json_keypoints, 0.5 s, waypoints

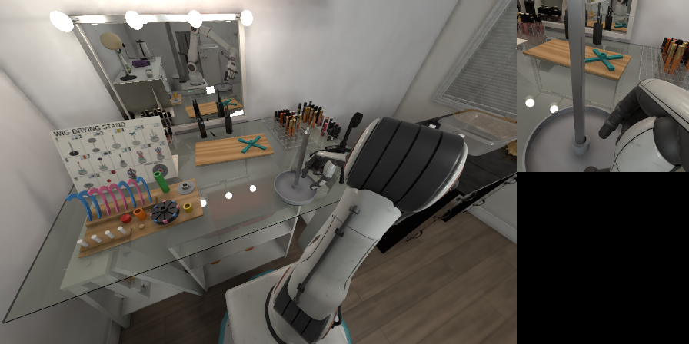R 437 -265 77, 2 49 -87, 100 0 3, 29, tips 21 31 176, 21 102 178, 9 62 104, -14 57 94, -31 56 84. Base. Camera 18 126 632, 68 -25 -69, -34 -94 0
{"arm": {"points": [433.8, -323.8, 180.9, 412.1, -264.5, 75.9, 461.4, -264.5, 77.2], "thumb": [21.0, 31.3, 176.3], "index": [21.3, 101.8, 178.4], "middle": [8.5, 62.1, 104.1], "ring": [-14.3, 56.9, 93.6], "little": [-30.9, 56.2, 83.8]}, "base": [0.0, 0.0, 0.000]}

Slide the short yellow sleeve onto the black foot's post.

{"arm": {"points": [341.4, -281.0, 216.3, 317.0, -222.3, 111.6, 365.8, -220.8, 112.4], "thumb": [20.9, 31.3, 176.4], "index": [21.0, 101.4, 177.8], "middle": [8.4, 62.5, 104.5], "ring": [-14.4, 56.7, 93.7], "little": [-30.7, 56.3, 84.0]}, "base": [0.1, 0.0, -0.001]}
